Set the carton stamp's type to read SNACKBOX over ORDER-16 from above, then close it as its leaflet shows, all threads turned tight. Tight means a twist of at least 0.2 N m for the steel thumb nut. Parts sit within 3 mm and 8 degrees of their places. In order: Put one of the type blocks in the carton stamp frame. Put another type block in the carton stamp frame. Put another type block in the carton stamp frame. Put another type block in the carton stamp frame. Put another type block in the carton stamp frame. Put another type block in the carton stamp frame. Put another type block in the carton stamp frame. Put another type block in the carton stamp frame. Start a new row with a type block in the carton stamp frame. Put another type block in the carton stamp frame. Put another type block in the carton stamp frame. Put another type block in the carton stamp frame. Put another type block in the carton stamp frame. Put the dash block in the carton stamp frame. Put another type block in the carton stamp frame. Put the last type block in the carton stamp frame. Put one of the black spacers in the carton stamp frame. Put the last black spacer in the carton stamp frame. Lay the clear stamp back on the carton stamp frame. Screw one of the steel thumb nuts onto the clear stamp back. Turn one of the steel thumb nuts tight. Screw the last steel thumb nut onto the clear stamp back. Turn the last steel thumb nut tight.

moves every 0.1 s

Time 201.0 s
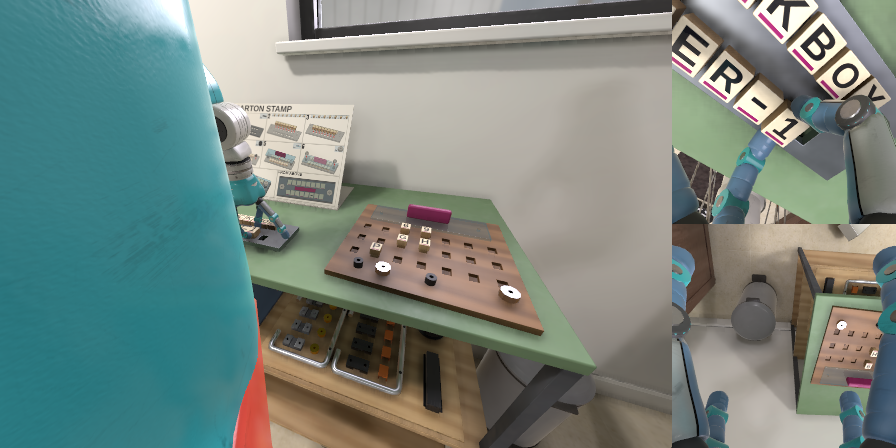C530 R595474255501600500451500587126t500427623i572500623m500572623r428500623e600451191 L454568361502600505532495595018t500515623i597500607m500484623r417500618e417452351 E560530

hold
hold
L499499499
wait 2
L500498500t500492496i501500499m500514493
Lt500501500i499500500m500501500
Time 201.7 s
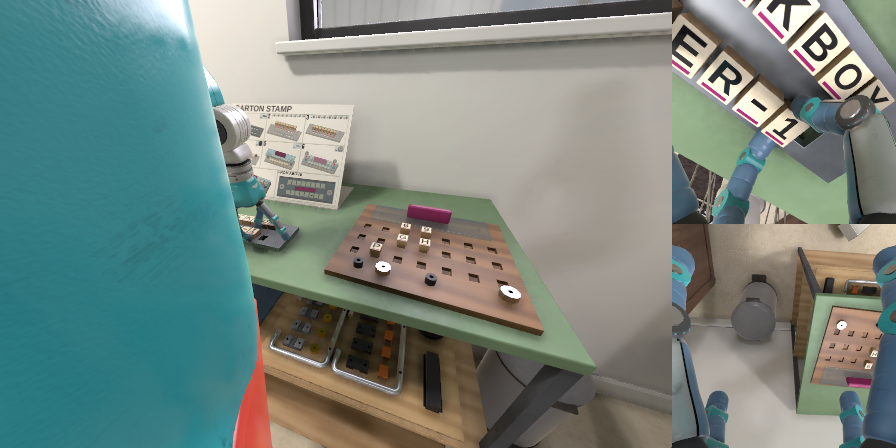C530 R595474255501600500451500587126t500427623i572500623m500572623r428500623e600451191 L454569361502600505532495595018t500516623i597500607m500484623r417500618e417453352 E560530

L500497500t500501500i499500500m500499500
L499496500t500502500i500500501m500497500
L500491500t500503500i502500498m500496500
L502484500t500506500m500494500r496500498
L512477500i499500501m500495500r492500495
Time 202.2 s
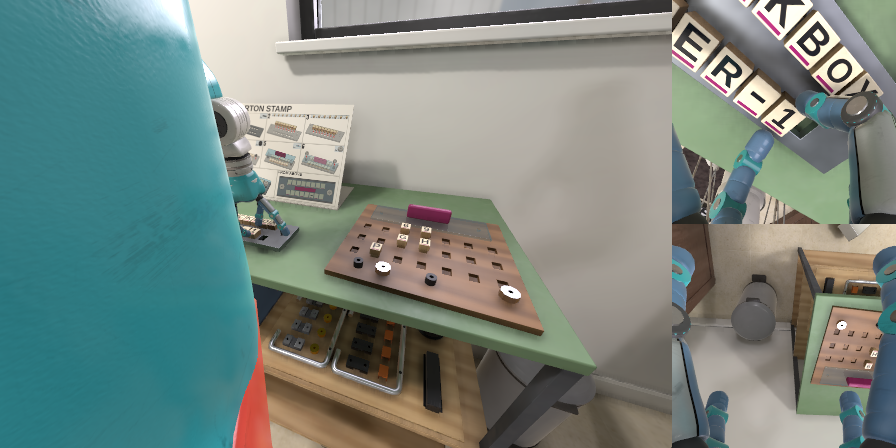C530 R595474255501600500451500587126t500427623i572500623m500572623r428500623e600451191 L455565361502600505532495595027t500521624i596500608m500480623r416500618e416451350 E560530

L525474501499501500500i502500498r490500493
L539482502i503500497r492500493
L548492502499501500500i502500498r494500495
L552498502499501500500r496500497
L552498503499501501500r497500498
